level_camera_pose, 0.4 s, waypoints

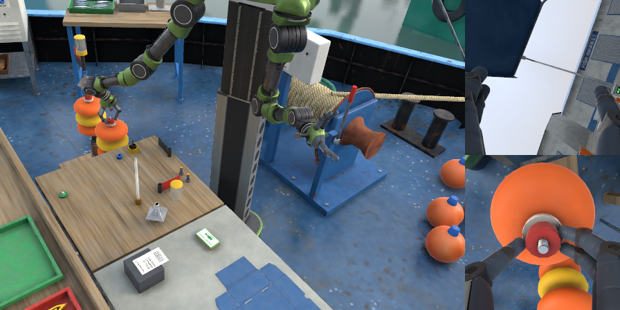R -553 1308 1859, 0 100 0, -87 0 -50, 40, tips 0 -29 145, 12 28 146, -12 28 146. L 410 747 1068, 25 -59 -77, 18 81 -56, 126, tips 0 75 145, 12 -74 147, -12 -74 147. Base. Camera 2178, 6 63 78, 100 -10 0
R362827715500600500413500450040t500500500i500500500m500500500 L603687517525441423518581444126t500500500i500500500m500500500 B500500500

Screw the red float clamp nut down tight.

R362827715500600500434500425042i500501500 L602687517525441423518581444126
